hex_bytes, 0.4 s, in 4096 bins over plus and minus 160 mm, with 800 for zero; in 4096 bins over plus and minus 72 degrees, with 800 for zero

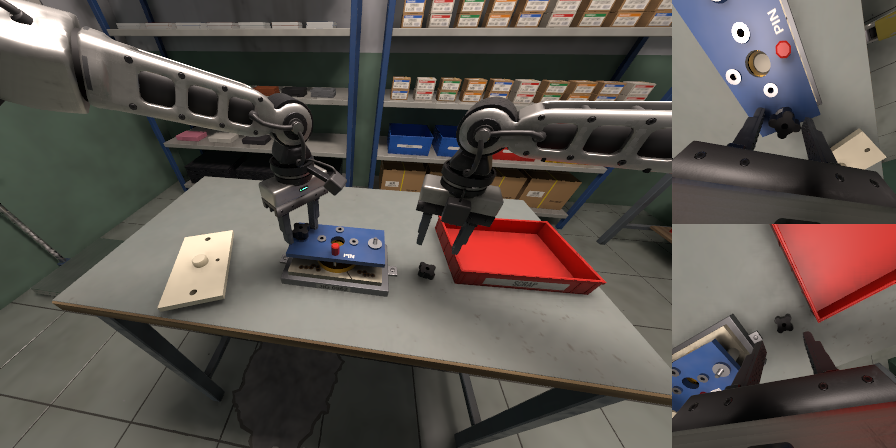R 194 299 302, 0 100 0, 92 0 -39, 52. L -70 301 339, 0 100 0, -72 0 -69, 52. Base. Head 1 40. Camera 400, 0 64 76, 100 0 0

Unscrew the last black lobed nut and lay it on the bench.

80080080080080080085F7FD8007FC8027F4D73860800800800800800
